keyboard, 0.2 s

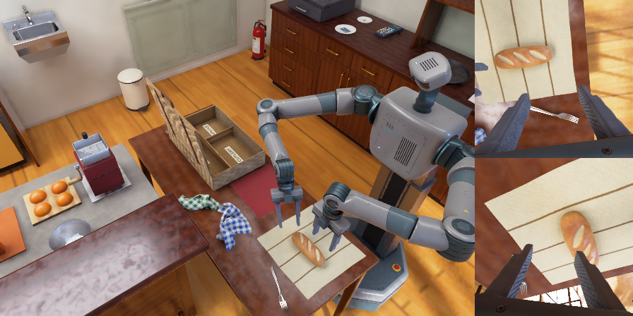R 208 1280 854, 12 90 -43, 99 -10 7, 65. L 304 1131 684, 0 100 0, 58 0 -82, 75. Base. Camera 1403, -1 71 70, 100 1 0

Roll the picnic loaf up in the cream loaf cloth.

R> a15 r3 w3 i3 e7 j1 x1 L> a7 f22 s14 x6
